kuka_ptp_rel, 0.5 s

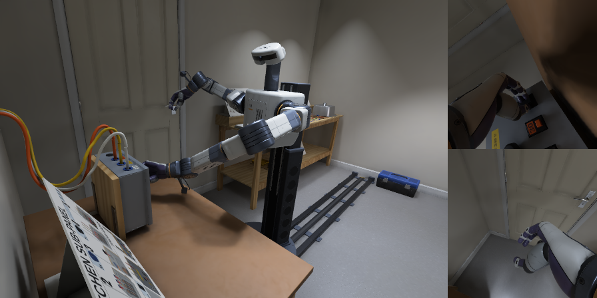R joints 145 76 -121 137 -112 102 -44, 447 -360 298, 49 13 -86, 26 -97 0, 32, tips 15 23 124, 23 71 126, 6 70 125, -10 40 65, -21 39 60. L joints 87 26 -122 86 -27 -44 45, 740 87 87, 95 27 -15, -27 96 2, 7, tips 15 -33 124, 23 -56 125, 7 -55 124, -10 -43 56, -22 -41 51. Torso joints 635. Base. Camera 802 923 497, -45 -83 -32, -88 46 4

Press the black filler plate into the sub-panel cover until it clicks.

R: PTP_REL {A1 -0.19, A2 -0.29, A3 -0.09, A4 -0.24, A5 -0.04, A6 -0.19, A7 0.09}
L: PTP_REL {A1 -0.76, A2 -0.10, A3 0.46, A4 -1.03, A5 -1.28, A6 0.04, A7 0.56}
L: GRIP(0.0)
L: SET_thumb({thumb_x 0.7, thumb_y 2.1, thumb_z 1.0})
L: SET_middle({middle_x 0.6, middle_y -1.3, middle_z -0.1})
SET_base({forward -0.3, left 0.0, turn_left -0.01})
